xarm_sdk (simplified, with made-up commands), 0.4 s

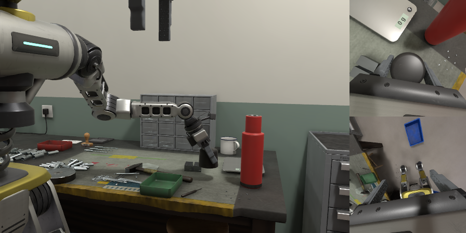R 341 0 1198, 0 0 -100, 0 -100 0, 110. L 340 624 828, 46 21 -87, 41 -91 0, 71. Camera 520 -464 1112, -28 95 -12, 96 29 1
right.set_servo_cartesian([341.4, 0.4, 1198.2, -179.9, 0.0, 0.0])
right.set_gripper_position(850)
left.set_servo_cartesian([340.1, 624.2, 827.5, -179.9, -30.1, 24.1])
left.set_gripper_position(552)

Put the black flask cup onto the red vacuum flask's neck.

left.set_servo_cartesian([359.2, 621.2, 917.0, -179.9, -30.1, 21.6])
left.set_gripper_position(474)
